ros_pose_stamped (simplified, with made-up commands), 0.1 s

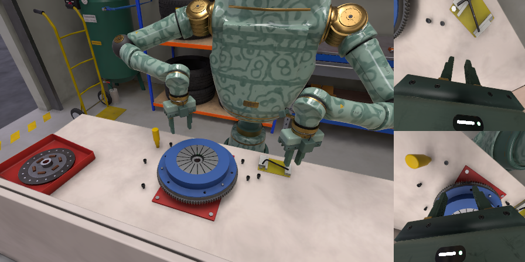R 291 -240 133, 0 0 -100, -71 71 0, 60. L 351 170 139, 0 1 -100, -48 88 1, 26. Base. Camera 924 51 642, -75 -27 -60, -33 94 -1
right_pose: {position: {x: 0.2906, y: -0.2401, z: 0.1335}, orientation: {x: -0.382, y: 0.924, z: -0.001, w: 0.002}}
right_gripper: {position: 0.0596}
left_pose: {position: {x: 0.3515, y: 0.1702, z: 0.1386}, orientation: {x: 0.247, y: -0.969, z: -0.004, w: 0.000}}
left_gripper: {position: 0.0260}
base: {forward: 0.0000, left: 0.0000, turn_left: 0.000}

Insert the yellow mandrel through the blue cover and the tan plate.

right_pose: {position: {x: 0.2908, y: -0.2404, z: 0.1333}, orientation: {x: -0.382, y: 0.924, z: -0.001, w: 0.002}}
left_pose: {position: {x: 0.3517, y: 0.1695, z: 0.1387}, orientation: {x: 0.247, y: -0.969, z: -0.005, w: 0.000}}
base: {forward: 0.0008, left: -0.0437, turn_left: 0.000}
